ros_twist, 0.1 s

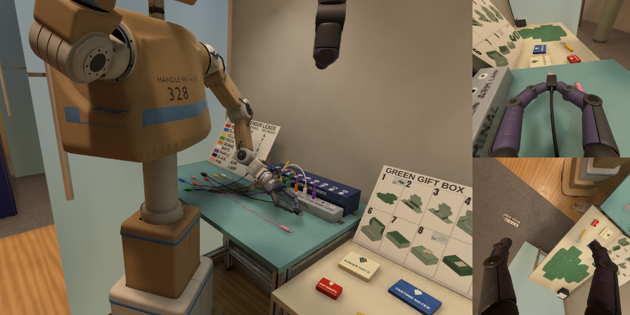R 417 -398 1372, 0 0 -100, 0 100 0, 126, tips 0 -74 146, 0 74 147. L 384 242 893, 72 -60 -36, -64 -77 -1, 11, tips 0 15 146, 0 -13 146. Base. Camera 413 -678 1352, -25 92 -29, 96 27 3

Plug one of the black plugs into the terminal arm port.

right_twist: {linear: {x: 0.004, y: 0.003, z: 0.000}, angular: {x: 0.00, y: 0.00, z: 0.00}}
right_gripper: {position: 0.126}
right_thumb: {thumb_x: 0.000, thumb_y: 0.000, thumb_z: 0.000}
right_index: {index_x: 0.000, index_y: 0.000, index_z: 0.000}
left_twist: {linear: {x: 0.017, y: 0.019, z: 0.074}, angular: {x: 0.40, y: 0.32, z: -1.12}}
left_gripper: {position: 0.000}
left_thumb: {thumb_x: 0.000, thumb_y: 0.000, thumb_z: 0.000}
left_index: {index_x: 0.000, index_y: 0.010, index_z: -0.010}
cmd_vel: {linear: {x: 0.000, y: 0.000}, angular: {z: 0.00}}
